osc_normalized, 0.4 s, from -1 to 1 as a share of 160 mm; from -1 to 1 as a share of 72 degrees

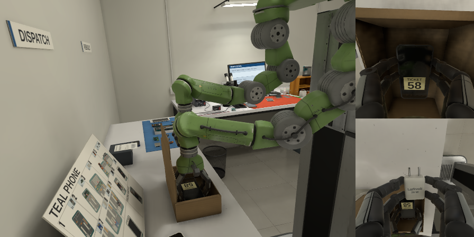R 464 -185 934, 0 0 -100, -100 0 0, 36, tips 18 -26 146, 18 26 146, -18 26 146, -18 -26 146. L 503 16 837, 0 0 -100, 100 0 0, 68, tips 18 41 147, 18 -42 147, -18 -42 147, -18 42 146. Base. Camera 645 666 1320, -16 -94 -29, -98 19 -8

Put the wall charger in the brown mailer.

[0.000, 0.000, 0.000, 0.000, 0.000, 0.000, 0.65, 0.000, 0.000, 0.000, 0.000, 0.000, 0.000, 0.000, 0.000, 0.000, 0.000, 0.000, 0.000, 0.000, -0.002, -0.102, 0.000, 0.000, 0.000, 0.06, 0.000, 0.079, 0.011, 0.000, -0.116, 0.018, 0.000, -0.110, 0.018, 0.000, 0.118, 0.023, 0.000, 0.000, 0.000]
